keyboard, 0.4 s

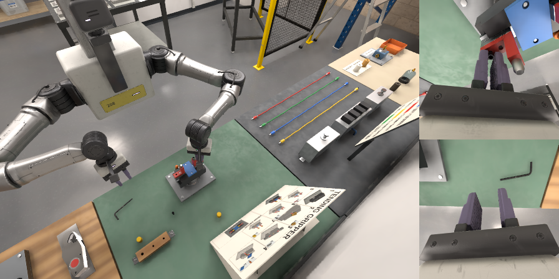R -331 688 318, 23 94 -23, -70 0 -71, 28. L -44 736 446, 0 100 0, -99 0 13, 9. Base. Camera 868, 0 81 59, 100 0 0

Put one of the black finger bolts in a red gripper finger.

L> d8 r1 s7 e50 x8
